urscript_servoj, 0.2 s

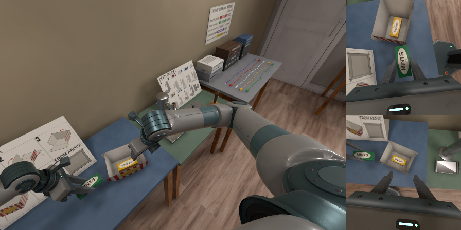R joints 56 35 -71 135 -133 98 71, 505 -94 229, 37 15 -92, 28 -96 -5, 75. L joints 58 49 -82 116 -115 62 -4, 526 159 121, 12 -35 -93, -94 -34 0, 43. Torso joints 876. Base. Camera 129 -38 786, 64 -34 -69, -47 -88 0
servoj([0.9858, 0.6073, -1.2320, 2.3485, -2.3268, 1.7147, 1.2384]) # right
rq_move(106) # right
servoj([1.0057, 0.8594, -1.4313, 2.0219, -2.0023, 1.0849, -0.0743]) # left
rq_move(169) # left
set_torso([0.876])
set_base([0.000, 0.000, 0.0000])

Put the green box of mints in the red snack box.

servoj([1.0644, 0.7223, -1.4238, 1.9306, -1.9468, 1.1350, -0.1358]) # left
rq_move(189) # left
set_base([0.000, 0.000, 0.0004])
